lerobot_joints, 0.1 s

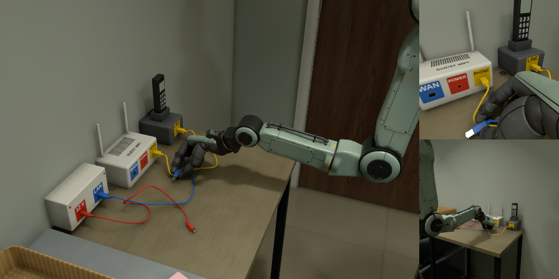R joints -3 0 98 -4 -47 58, 654 58 799, 40 47 -78, 76 -65 0, 0, tips 18 47 148, 36 64 151, 8 53 83, -13 49 75. Torso joints 650. Base. Camera 133 1035 1608, 34 -78 -53, -92 -40 0
{"j1.pos": -2.7, "j2.pos": -0.3, "j3.pos": 98.2, "j4.pos": -4.2, "j5.pos": -46.7, "j6.pos": 57.9, "grip.pos": 0, "thumb_x.pos": 18.0, "thumb_y.pos": 47.0, "thumb_z.pos": 147.8, "index_x.pos": 36.3, "index_y.pos": 64.5, "index_z.pos": 150.5, "middle_x.pos": 7.7, "middle_y.pos": 52.5, "middle_z.pos": 83.3, "ring_x.pos": -13.4, "ring_y.pos": 48.6, "ring_z.pos": 74.5, "t1.pos": 649.9, "forward.pos": 0.0, "left.pos": 0.0, "turn_left.pos": 0.0}

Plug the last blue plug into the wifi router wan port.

{"j1.pos": -2.7, "j2.pos": -0.4, "j3.pos": 98.1, "j4.pos": -4.2, "j5.pos": -46.8, "j6.pos": 57.7, "grip.pos": 0, "thumb_x.pos": 22.0, "thumb_y.pos": 66.4, "thumb_z.pos": 140.3, "index_x.pos": 25.3, "index_y.pos": 46.5, "index_z.pos": 142.5, "middle_x.pos": 7.7, "middle_y.pos": 52.5, "middle_z.pos": 79.3, "ring_x.pos": -13.4, "ring_y.pos": 49.6, "ring_z.pos": 71.5, "t1.pos": 649.7, "forward.pos": 0.1, "left.pos": 0.0, "turn_left.pos": 0.0}
